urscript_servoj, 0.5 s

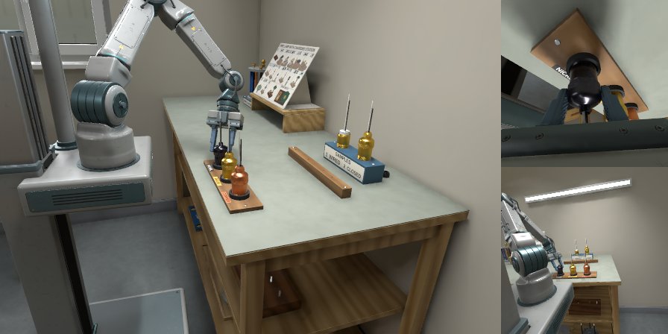R joints -63 40 -51 124 11 51 -57, 387 52 72, -24 -43 -87, 88 -48 0, 46. Torso joints 551. Base. Camera 215 -931 432, 25 89 -39, 97 -26 2
servoj([-1.0963, 0.6955, -0.8963, 2.1654, 0.1961, 0.8882, -0.9928])
rq_move(149)
set_torso([0.551])
set_base([0.000, 0.000, 0.0000])

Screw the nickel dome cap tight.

servoj([-0.8153, 0.8179, -0.9625, 2.0629, 0.6796, 1.2763, -0.4382])
rq_move(172)
set_base([0.000, 0.000, -0.0001])
